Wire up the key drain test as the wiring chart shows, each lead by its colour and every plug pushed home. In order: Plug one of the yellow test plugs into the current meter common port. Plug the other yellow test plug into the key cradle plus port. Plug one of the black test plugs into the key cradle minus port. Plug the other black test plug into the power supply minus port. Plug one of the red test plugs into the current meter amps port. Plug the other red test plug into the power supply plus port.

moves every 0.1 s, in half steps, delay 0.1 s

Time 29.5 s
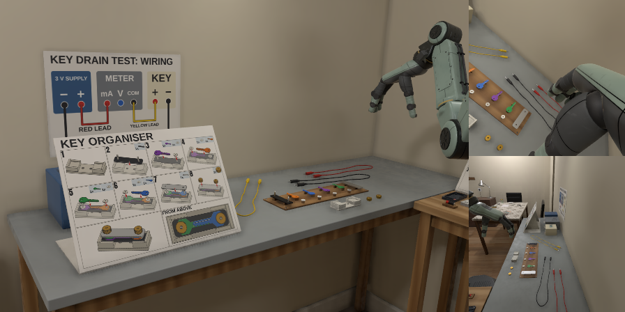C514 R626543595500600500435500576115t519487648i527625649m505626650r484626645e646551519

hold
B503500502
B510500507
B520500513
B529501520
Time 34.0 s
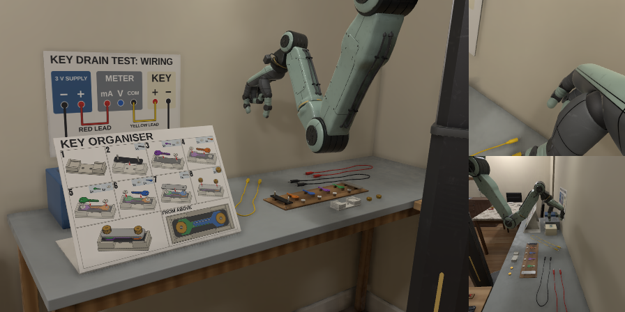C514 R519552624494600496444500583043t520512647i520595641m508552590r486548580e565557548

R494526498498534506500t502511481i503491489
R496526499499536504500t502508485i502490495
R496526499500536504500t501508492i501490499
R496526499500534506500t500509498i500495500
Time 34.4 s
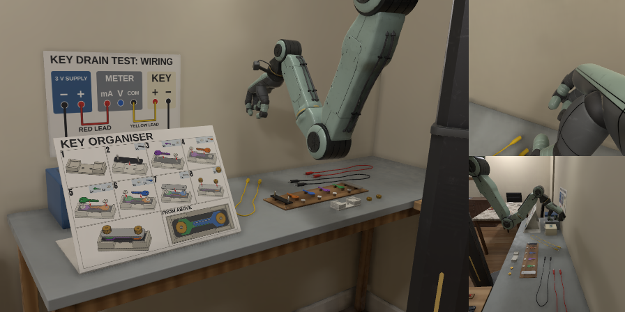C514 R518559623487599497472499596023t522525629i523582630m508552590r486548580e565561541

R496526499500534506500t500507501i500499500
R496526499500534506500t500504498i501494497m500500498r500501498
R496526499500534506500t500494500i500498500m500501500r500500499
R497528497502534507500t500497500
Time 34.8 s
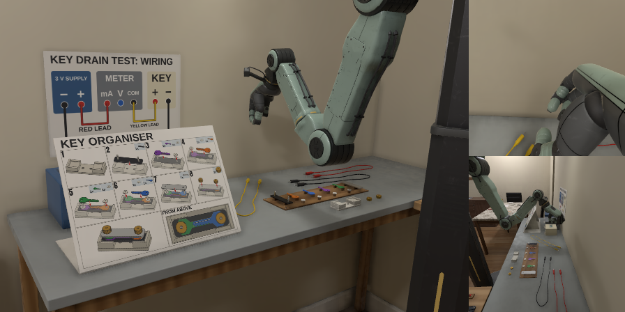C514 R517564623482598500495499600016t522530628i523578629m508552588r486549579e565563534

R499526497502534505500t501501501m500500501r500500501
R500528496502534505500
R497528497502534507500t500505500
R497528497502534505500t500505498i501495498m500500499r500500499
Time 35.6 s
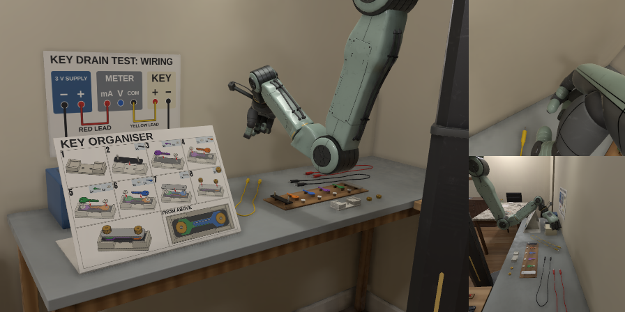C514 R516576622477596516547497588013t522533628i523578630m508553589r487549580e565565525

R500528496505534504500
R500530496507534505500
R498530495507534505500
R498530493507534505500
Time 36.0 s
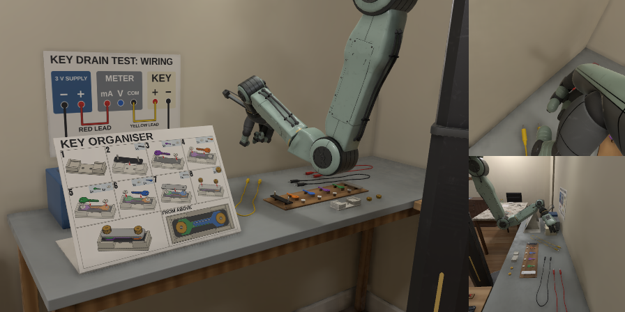C514 R516583622478594526569496572014t522533629i524580630m508552590r487549580e564565524

R498528493507534505500
R496530494507534503500
R496530494507534503500
R498530493507534503500
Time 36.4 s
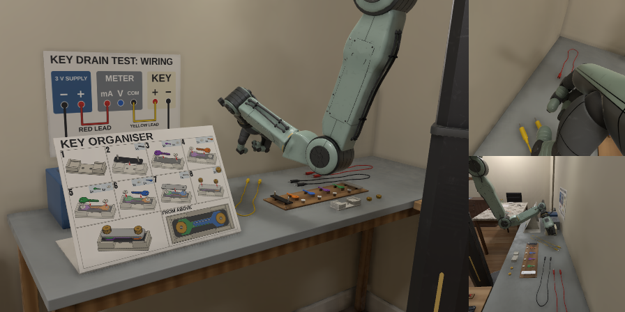C514 R515590621484591537586494551014t522533629i524580630m508552590r487549580e561564524

R498530493508534501500
R497532492508534501500
R497532492508534501500
R497532492508534501500
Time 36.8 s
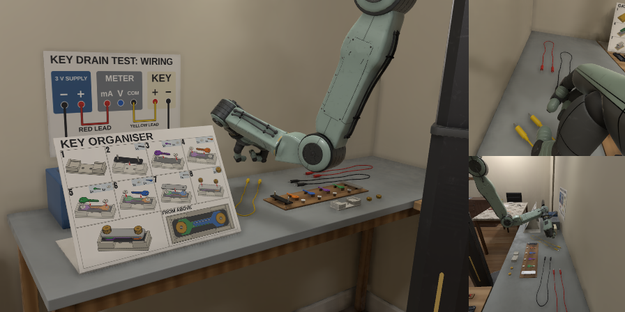C514 R515597620494588547596493526014t522533629i524580630m508552590r487549580e555563527

R497534492506532500500
R498534493507530498500
R498532495507526498500
R498534495504520500500
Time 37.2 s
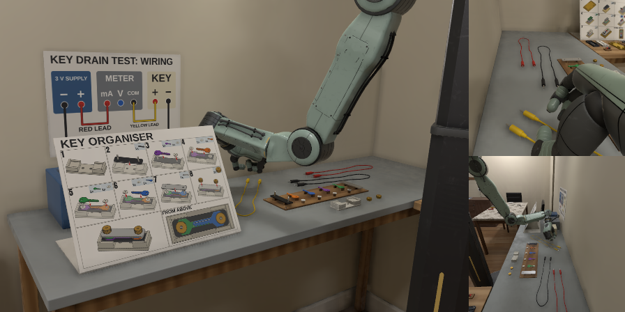C514 R515604618507585553600491502014t522533629i524580630m508552590r487549580e549559531

R499536497503514499500
R500524500
R500508500
R501500498499500502500
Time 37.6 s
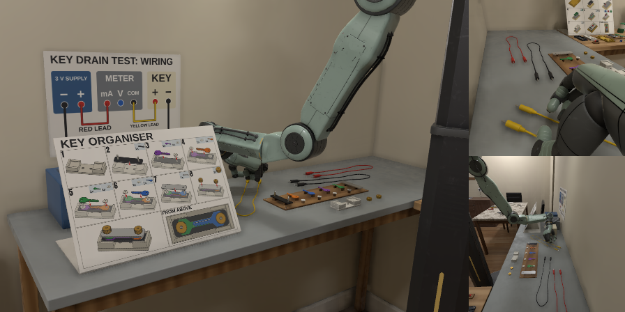C514 R515609618511584553599490496014t522533629i524580630m508552590r487549580e546558533

hold
R500500500
R500504517
R500508539
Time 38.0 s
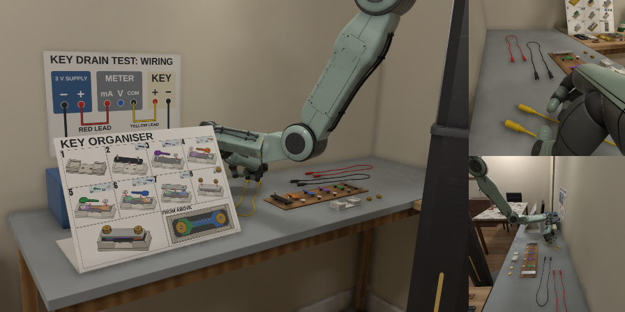C514 R515610619510584553599491496014t522533629i524580630m508552590r487549580e546558533

R502514552498498499500
R502520556
R503524544500498500500
R500528522
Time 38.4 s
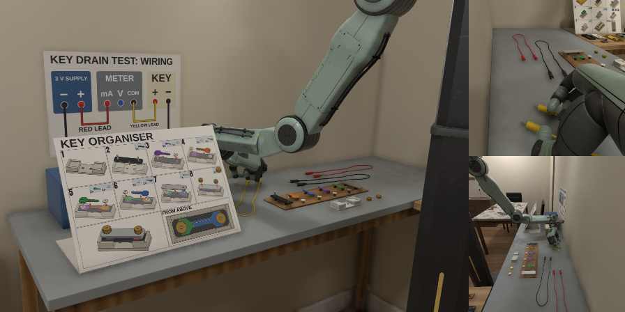C514 R516614631510585552599490497014t522533629i524580630m508552590r487549580e541553541

R501524509
R499518502
R500514500
R500510500
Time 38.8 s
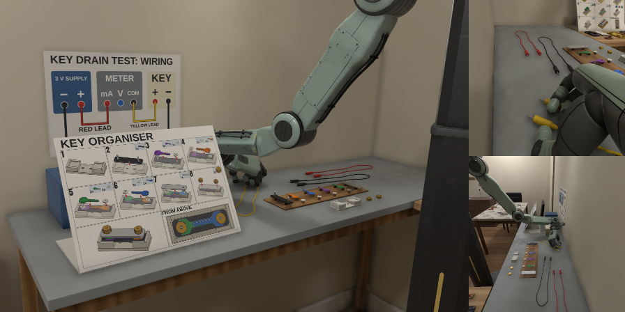C514 R516618632510584553599490497013t523534629i524579630m508552590r487549580e540552543

R500510500
Ri499500501
Rt499499500
Ri499499501
Rt499500500
R503506499t500504500i500496500
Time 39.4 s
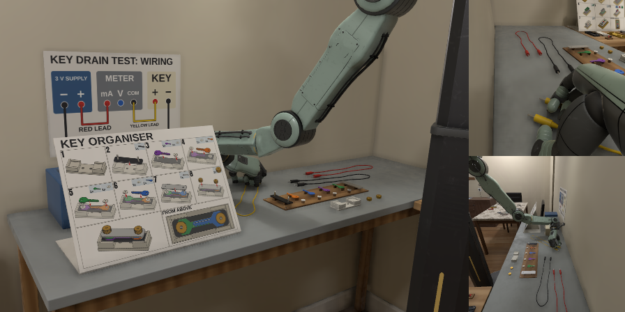C514 R516618632510584553599490497013t522534628i523579631m508552590r487549580e540552543

R501504498i500495500
R500504500i500495500
Rt500502500i500495500
Ri501495500
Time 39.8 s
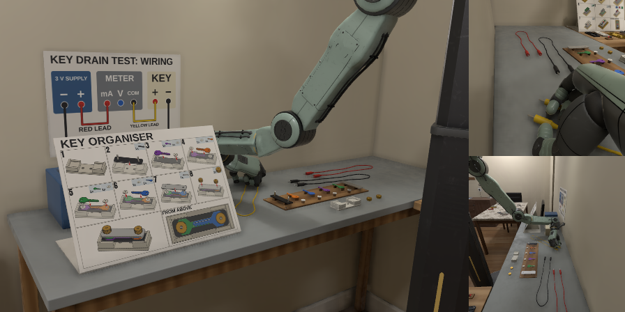C514 R516618632510584553599490497006t523538628i524574630m508552590r487549580e540552543

Rt500502500i501495500
Rt500502500i501496500
Rt500503500i500496500
Rt500503500i500496501
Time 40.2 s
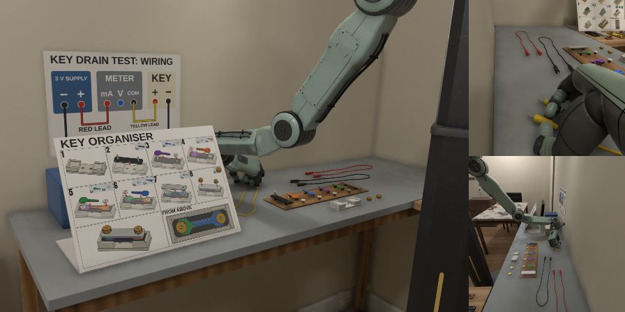C514 R516618632510584553599490497000t523541628i525567630m508552590r487549580e540552543

Rt500504500i500496501
Rt500501500i499500500
Rt500504498i500497498m500500498r500500498
Rt500506497i501494497m500499496r500500496
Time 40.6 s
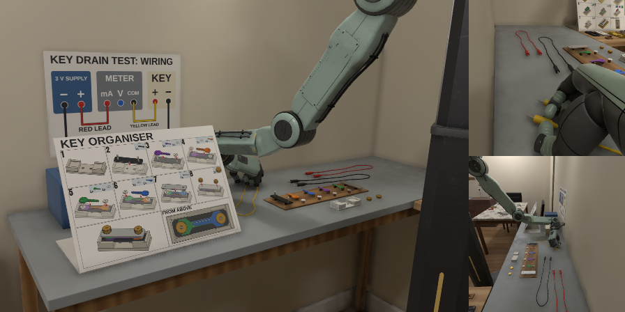C514 R516618632510584553599490497000t523542629i525567631m508552590r487549580e540552543

R506504496493496502500
R511506489487492501500m500500496r500500496
R515506482479488499500i501495497m500500496r500500497
R516504480474486496500m500500496r500500497
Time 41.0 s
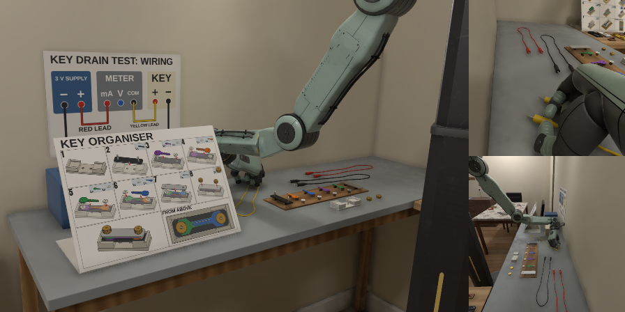C514 R517619630507589545599490503000t523541629i525566631m508552584r487549575e543554541

R517502478472484496500m500500496r500500497
R517502477469484497500
R520502475468484494500m500500496r500501497
R519502477469482492500
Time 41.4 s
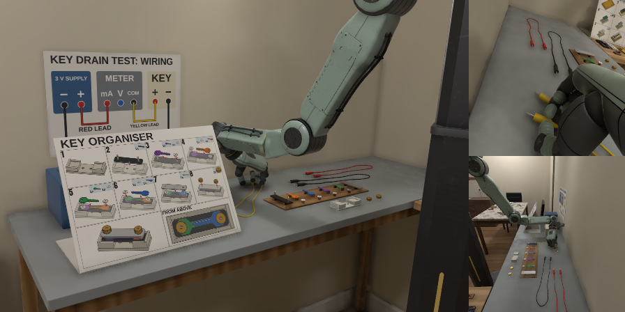C514 R521619624506597525598490518000t523542628i525566631m508552580r487549572e548556539

R516504480472484494500m500500497r500501497
R513504482477488493500
R513504483479490492500m500501498r500501498
R509504486483492494500
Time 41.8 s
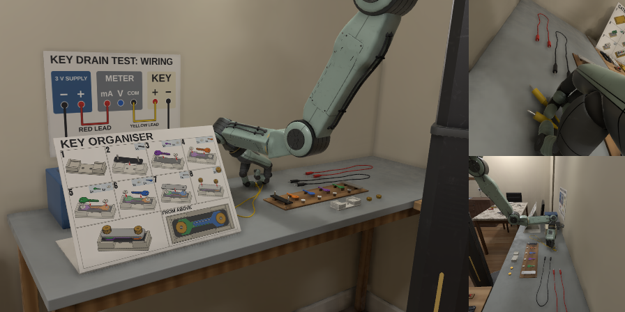C514 R524619619509599507595489530000t522542628i525566630m508553577r487550568e549557539

R506504489489494496500
Rm500501499r500501499
hold
hold
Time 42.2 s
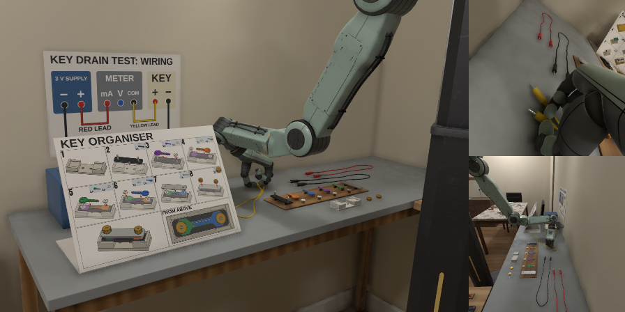C514 R524619619510599504594489533000t522542628i525566630m508554575r487551567e549557540

R501506498m500500501
R503508499t500502499i500500499m500499505r500499504
Rt500497500i499507500m500498509r500497508
R501508498t500495501i499510500m500500508r500498507
Rt500494502i499510501m500500505r500499507
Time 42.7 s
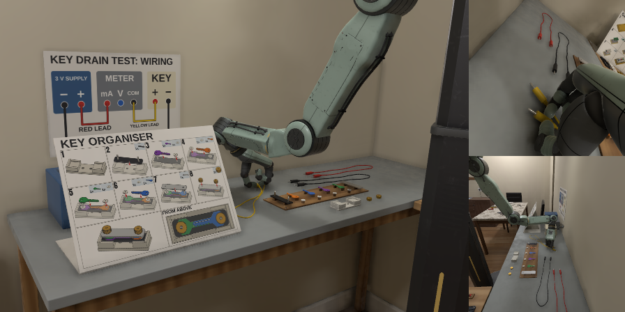C514 R524619618510599504594489533001t522541627i524570630m508552582r487549573e549557540

Rt500493502i499507500m500500503r500500506
R501504498m500500505
Rt500493503i499500500
Rt500501502i500496500
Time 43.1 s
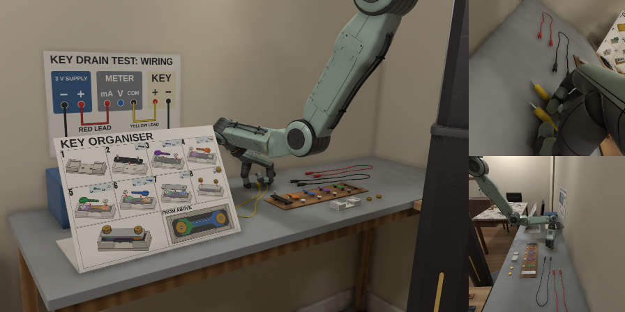C514 R524619618510599504594489533008t522538627i523579630m508552588r487549580e549557540

hold
Ri501495500
Rt500501501i501495500
Rt500501501
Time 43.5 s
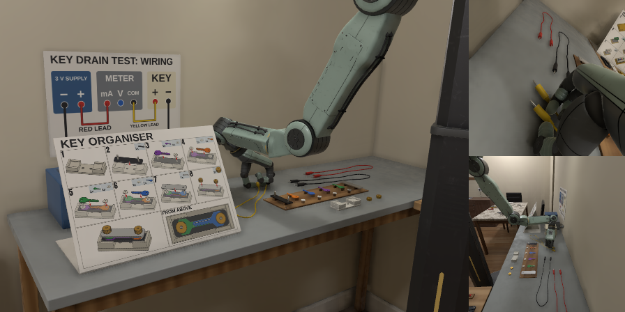C514 R524619618510599504594489533004t522540628i524574630m508553589r487549580e549557540

Rt500501501i500495500
Rt500502501i500495500
Rt500502501i500495500
Rt500498501i500499500
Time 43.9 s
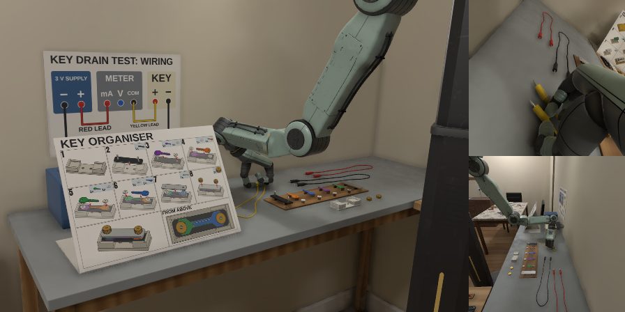C514 R524619618510599504594489533000t522541628i524568631m508553589r487549580e549557540

Rt500501500i500498499m500500499r500500499
Rt500504499i501495498m500500496r500500496
Rt500505499i501494498
Ri501495498m500500496r500500496
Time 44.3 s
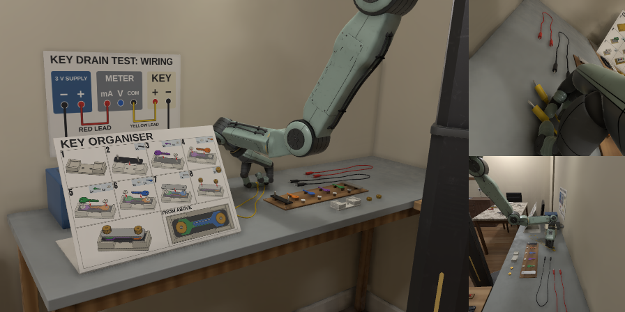C514 R524619618510599504594489533000t522541628i525567630m508553587r487549577e549557540

Rt501505499m500500496r500500497
Rm500500496r500500497
Ri501495498m500500496r500500497
Rm500500496r500501497
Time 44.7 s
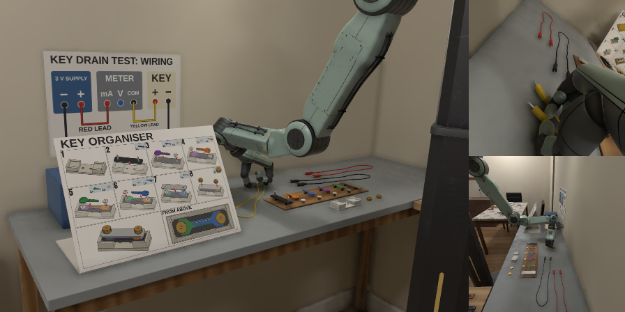C514 R524619618510599504594489533000t522542628i525567631m508553581r487549573e549557540

hold
Rm500500497r500501497
Rm500501497r500501497
R503498499e502494501
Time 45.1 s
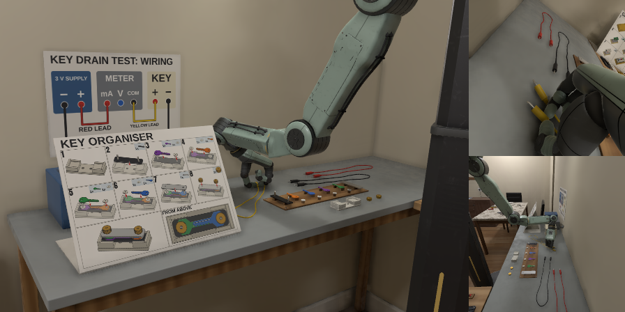C514 R524619618510599504594489533000t522542628i525566631m508553578r487550570e549557540

R503486499e502480501
R500470500r500501499e500466500
R500454500t500503499i500497498r500501500e500460500
R500444500i500497499m500499502r500500502e501460498
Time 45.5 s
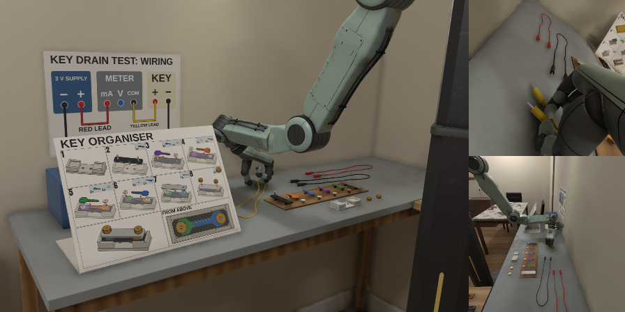C514 R524614618511599503594489533000t522542628i525566631m508554576r487551568e549551539

R500452500m500499504r500499503e500460500
R500462500m500499504r500499503e500460500
R500464500m500500503r500499502e500460500
R500462500e500460500
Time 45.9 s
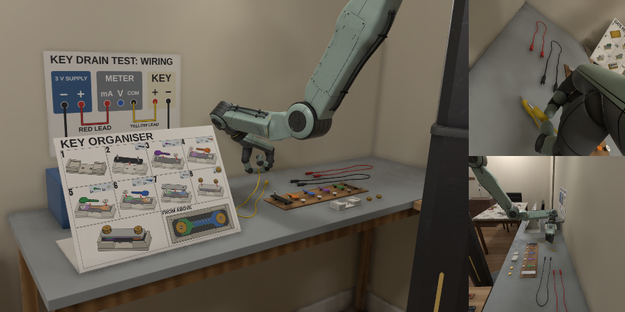C514 R524604618510599504594489533000t522542628i524567631m508553580r487550571e549542539

R500460500e500460500
R500460500e500460500
R500460500e500460500
R500462500e500460500
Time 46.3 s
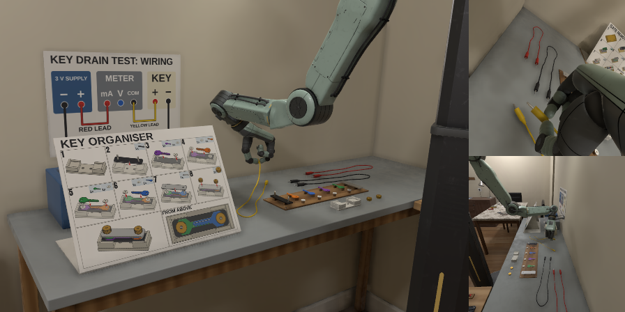C514 R524595618510599504594489533000t522542628i524567631m508553581r487550572e549533539

R501462498e500460500
R501468498e500460500
R500480500e500468500
Re499484502
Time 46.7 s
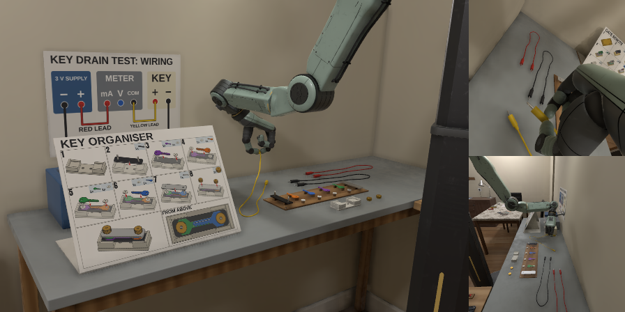C514 R524587618511599503594489533000t522542628i524567631m508553581r487550572e549524540

hold
hold
hold
hold
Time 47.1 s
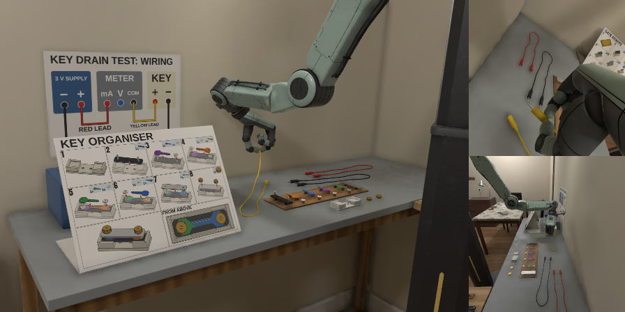C514 R524587618511599503594489533000t522542628i524567631m508553581r487550572e549524540

R488478487500500504500i501496497m500500501r500500501
R471460474500498511500t501507497i501492495
R450470462500496517500t502511495i502489493m500500499r500500499
R432492453500494523500t503515493i503486492m500501497r500501497
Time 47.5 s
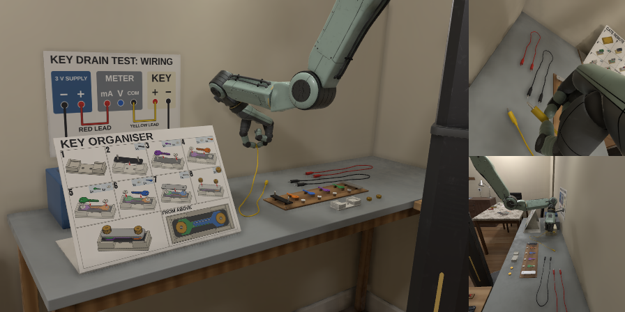C514 R518581613502600504594496534000t522542628i525566630m508553581r487550572e550525536

R420506453497494525500t503517492i503485491m500500496
R411512458495494524500t503519490i504483489m500500497r500501497
R408514465493494523500t503521489i504481488m500500498
R407512469491494524500t504522487i504480486m500501498
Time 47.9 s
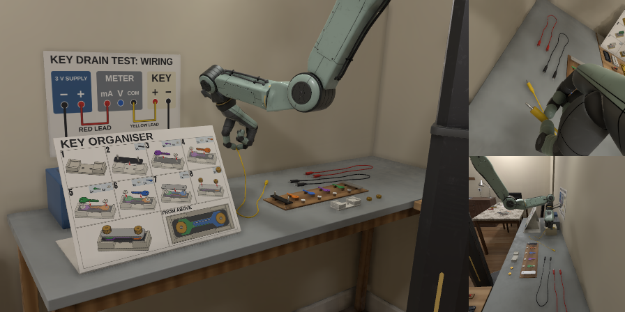C514 R498584604485599501591514538000t521543628i525565630m508553577r487551568e547525533

R408510465491494524500
R412508461491494524500r500501499
R421504444486496525500
R432500430485496524500
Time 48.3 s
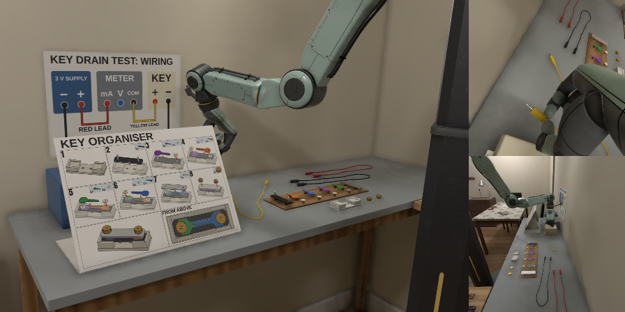C514 R478585594467594493586533540000t521544628i525565630m508554576r487552567e542524532

R451498420483496522500
R467496411482496519500
R480498405476494512500
R492504403472494506500
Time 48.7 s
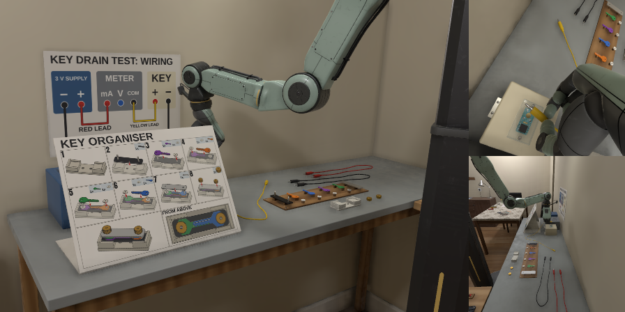C514 R469584573456587479579548537000t521544628i525565630m508554576r487552567e545526527

R499512412468496499500
R504522422467494492500
R500532432471492487500
R495542438478492483500
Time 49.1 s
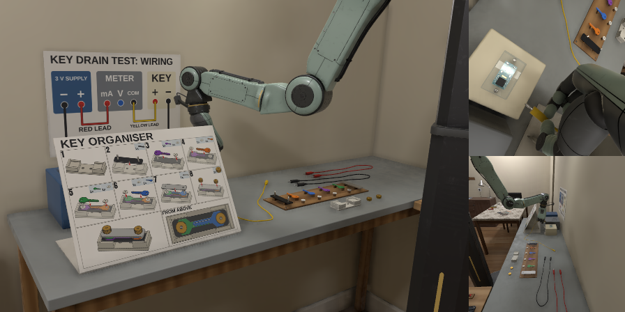C514 R469589555461583459581552529000t521544628i525565630m508554576r487552567e544526525

R483548449496490483500
R471550459512490485500
R470542472517492489500
R475530482517496494500t505523486
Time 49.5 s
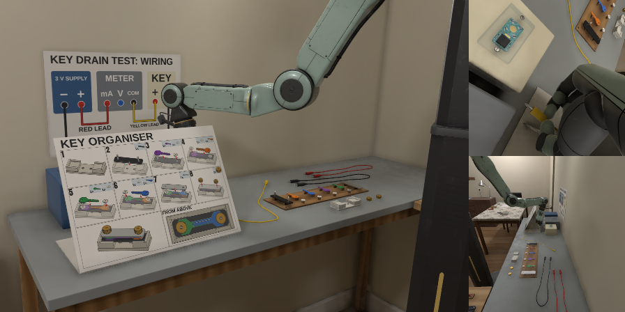C514 R465600545474588460584541536000t521544628i525565630m508554576r487552567e535523523

R480522490516498497500
R483518494513498499500
R483516494513498499500
R485516494513498499500t504519489i503483490m500500499
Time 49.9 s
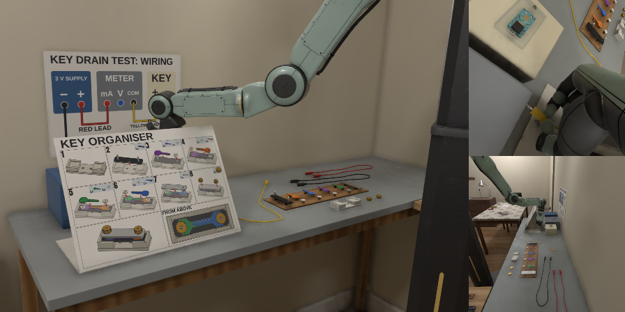C514 R461604544477592470584535542000t521544628i525565630m508554576r487552567e530520521

R485516494511498498500t504516491i502486492r500500499
R484514496511498498500t504511494i502490495
R490514498509500499500
R494512500506500500500t504514492i500487492
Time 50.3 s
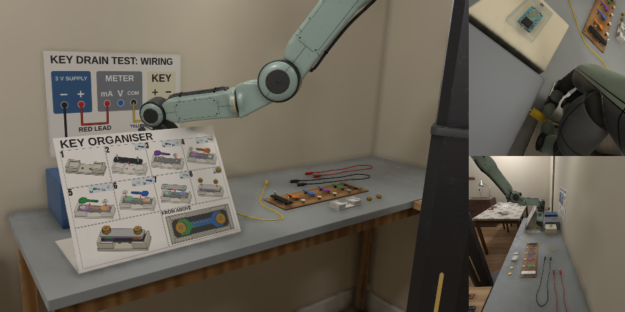C514 R458608543479595477584530545000t522543629i527565631m508554575r487552566e526518519

R496506500t504517491i501485491r500500501
hold
Rm500500501
Ri503486492
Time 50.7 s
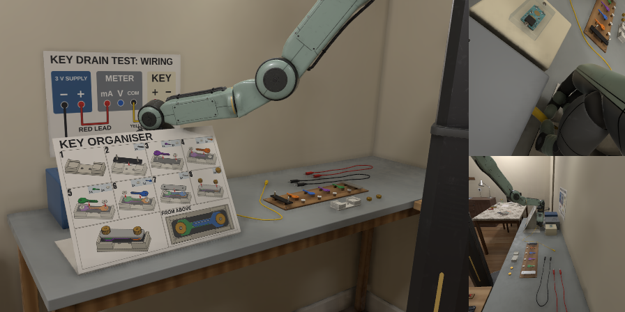C514 R457609544478595478584530546000t522543629i525565630m508554575r487552567e525517519

hold
hold
R496500500
R492500503
R490500505499502502500
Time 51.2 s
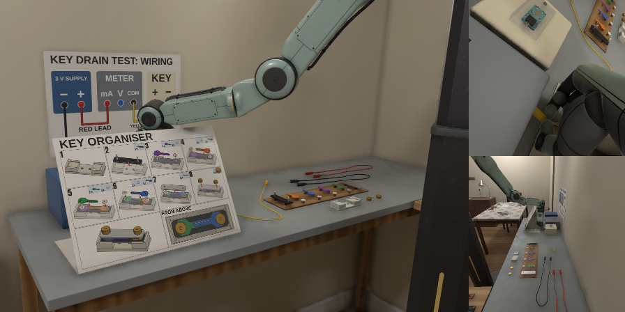C514 R456609544478595478584530546000t522543629i525565631m508554576r487552567e524517519

R491500507t504512493i502490495m500500499r500500499
R492500510t504511494i502492496
R491500514t504513493i502490494
R500498500t504515491i502487492r500500501
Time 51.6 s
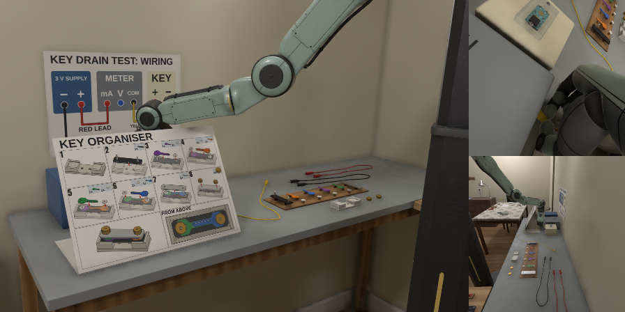C514 R455609544478595478584530545000t522543629i525566631m508554575r487552566e522515520

R502496501t505516491m500500501
Ri501486492
Ri497486491
Ri496486490
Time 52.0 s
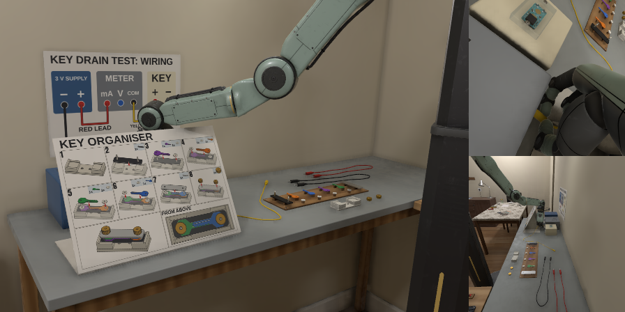C514 R456609544478595478584530545000t522543629i527565631m508554576r487552567e524516520

Ri500487492
Rt504514492i502490494m500500499
Rt504516491i502487493
Rt505519489i503485491
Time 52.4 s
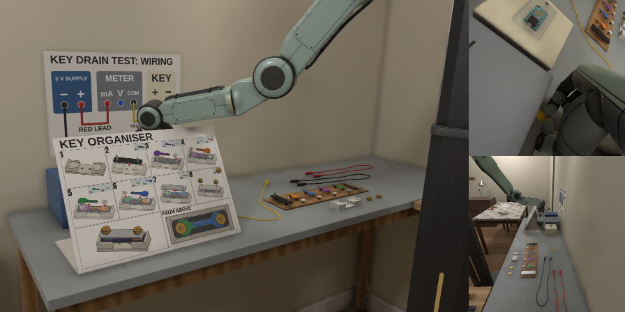C514 R456609544478595478584530545000t523543629i525565631m508554575r487552567e523516520

R500498500t505521487i504483489
R501498496502498501500t505523485i505481487m500500501
R501494496i504481487
R501492496500498500500t504519488i504485490m500501500r500500499
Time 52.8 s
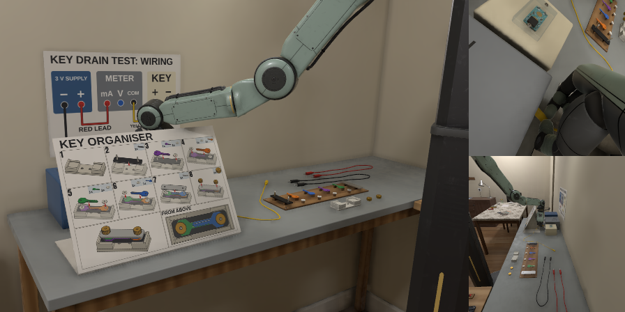C514 R456608544477595479583530546000t523543629i525565631m508554576r487552567e525517519

Rt503515491i502488493m500501498r500501498
Rt503511494i502492496
Rm500500499
Rm500499501r500499501
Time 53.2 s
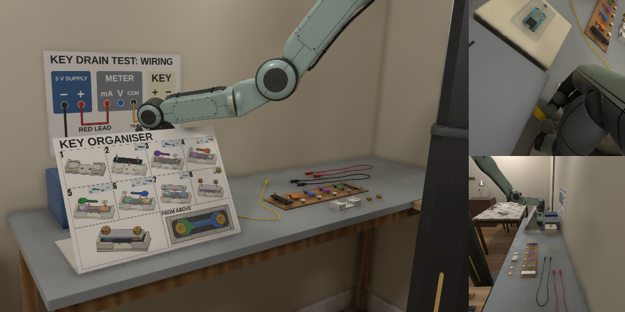C514 R456608543478595478583530547000t523543629i526565631m508555574r487553566e525517519

hold
hold
R497500503
R493500506
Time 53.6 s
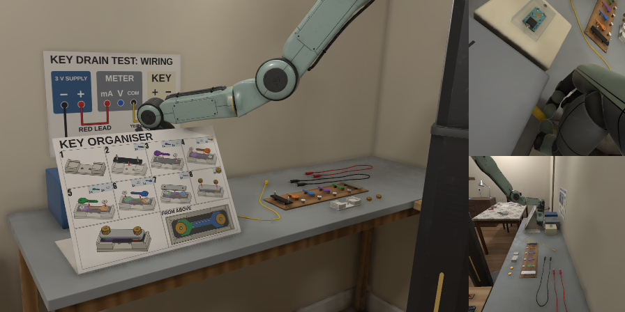C514 R455608544478595478583530547000t523543629i526566631m508554575r487552567e524517519

R493500508
R491500512499500502500t503513492i501489494m500500501
R500500500500500500500t503516490i501487492
R502498501500500500500t504517490i502486492
